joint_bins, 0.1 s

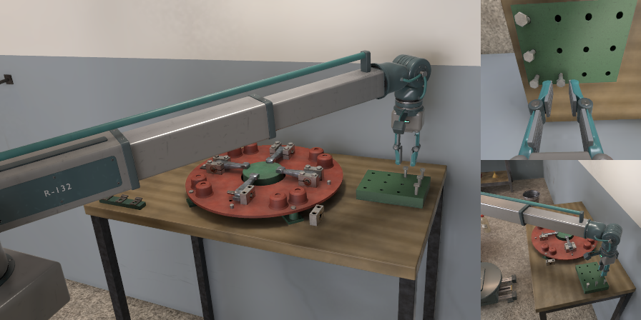R joints 37 92 276 273 0 -92 -36, 860 -601 899, 0 0 -100, 0 100 0, 23. Torso joints 597. Camera -374 -805 1468, 80 44 -41, 44 -89 -9

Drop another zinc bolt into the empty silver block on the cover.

128 127 128 128 128 129 128 60 128
